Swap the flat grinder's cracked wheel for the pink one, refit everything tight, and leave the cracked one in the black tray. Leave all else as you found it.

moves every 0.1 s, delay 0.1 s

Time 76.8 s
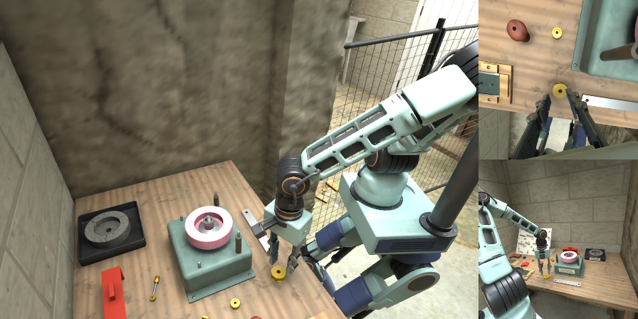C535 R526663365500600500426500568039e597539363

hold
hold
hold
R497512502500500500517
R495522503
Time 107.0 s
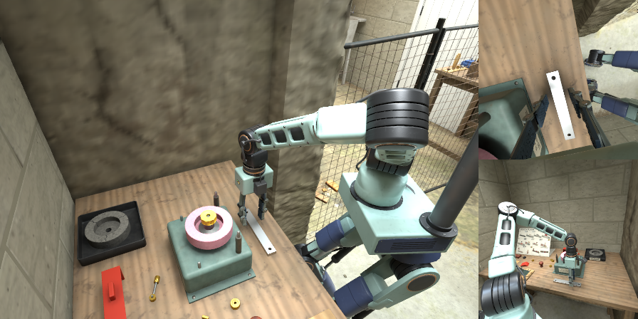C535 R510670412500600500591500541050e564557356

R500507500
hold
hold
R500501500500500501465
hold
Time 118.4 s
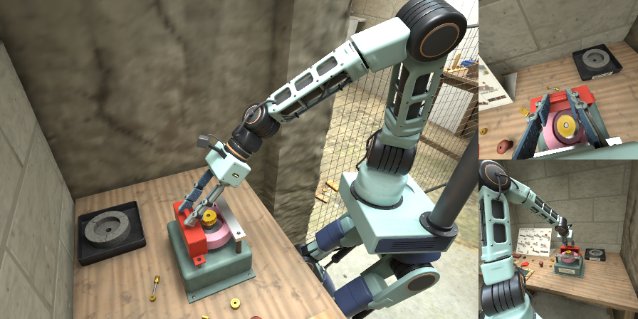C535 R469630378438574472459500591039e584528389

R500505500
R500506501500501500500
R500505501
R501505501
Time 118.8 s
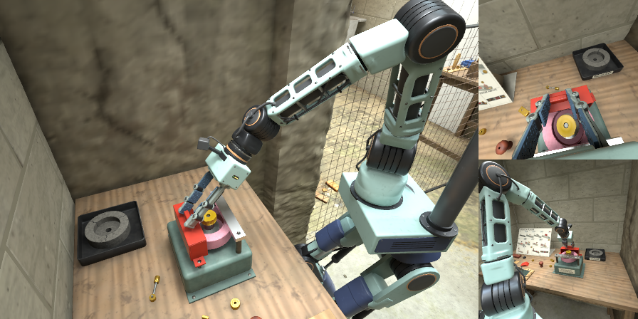C535 R469632378438574472459500591039e583528389

R501505501
R500506501
R500506500
R500506500
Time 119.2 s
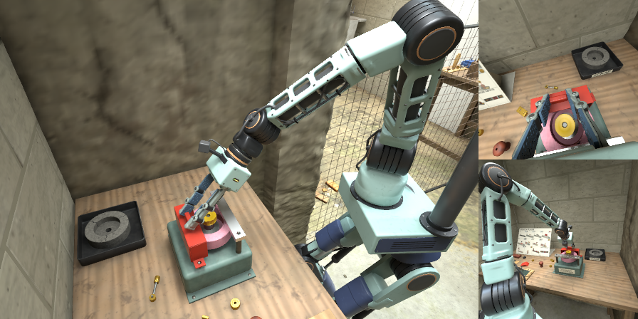C535 R469634378438574473460500592039e582529388

R501505500
R500505500
R500506500
hold
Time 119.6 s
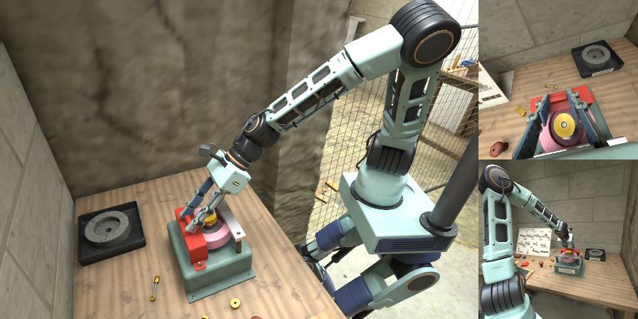C535 R469636378438574473460500592039e580529386

R501502500
hold
hold
R501501499500500500540
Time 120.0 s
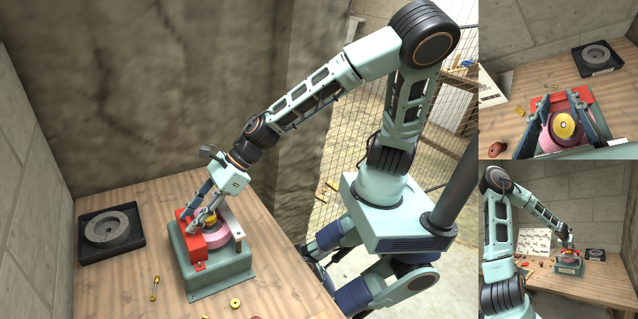C535 R469637378438574473460500591039e580530386

R501501499500500500540
R500500500500500500540
R499496501500500500540
R500484501500500500540
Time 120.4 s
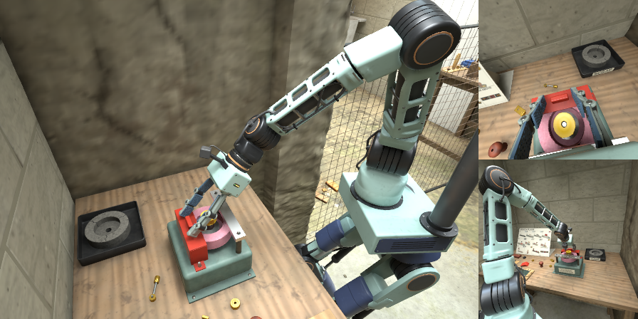C535 R469637378438573473460500591068e580530386

R502472500500500499540
R507462503499500499540e525488525
R512458505500500500534e531487532
R513464506500500500500e527489535
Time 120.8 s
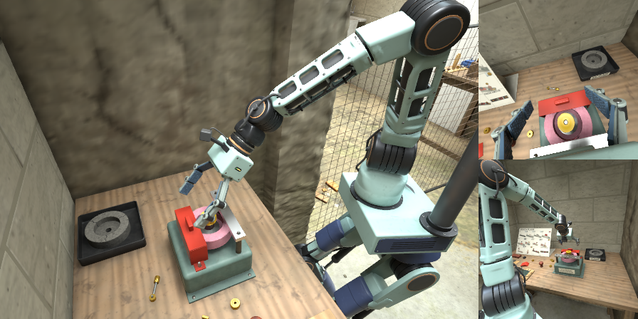C535 R471624379438573473460500591125e587526393

R511475505e518493537
R506487504e509496530
Re502499514
hold
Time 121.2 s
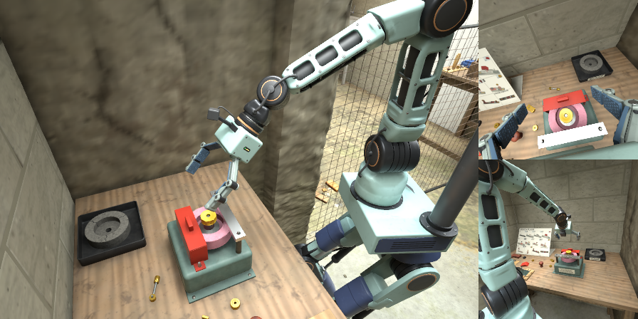C535 R475614381438573472459500591138e596522409

hold
hold
hold
hold
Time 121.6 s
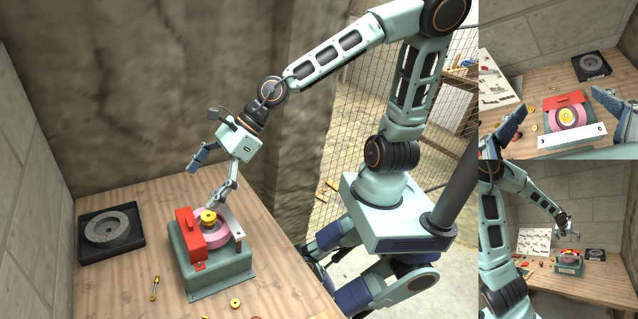C535 R475614381438573472460500591138e596522409

hold
hold
hold
hold
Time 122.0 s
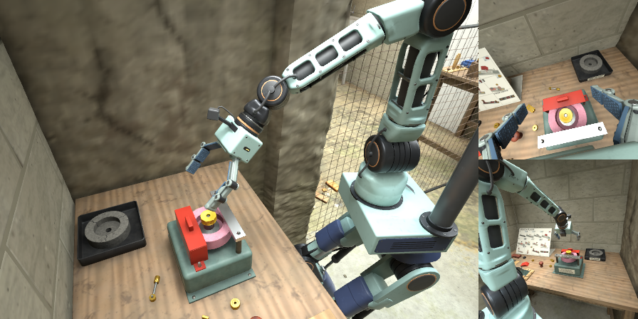C535 R475614381438573472460500591138e596522409

done
